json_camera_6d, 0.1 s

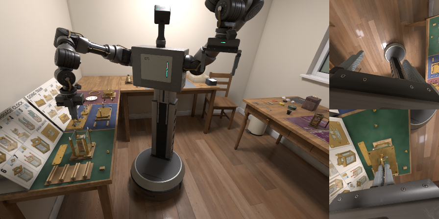R -456 38 782, -5 89 45, 97 -6 22, 5. L 214 -159 625, -5 89 46, -95 -18 25, 110. Base. Camera 647, 5 -89 -46
{"right": {"position": [-0.456, 0.038, 0.782], "rotation": [-0.220, -0.452, 0.864, 0.974, -0.059, 0.217], "gripper": 0.005}, "left": {"position": [0.214, -0.159, 0.625], "rotation": [-0.305, 0.421, -0.854, -0.951, -0.180, 0.251], "gripper": 0.110}, "base": [0.000, 0.000, 0.000]}

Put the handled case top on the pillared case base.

{"right": {"position": [-0.456, 0.041, 0.784], "rotation": [-0.220, -0.455, 0.863, 0.975, -0.062, 0.215], "gripper": 0.000}, "left": {"position": [0.214, -0.159, 0.625], "rotation": [-0.305, 0.421, -0.854, -0.951, -0.180, 0.251], "gripper": 0.110}, "base": [0.000, 0.000, 0.000]}
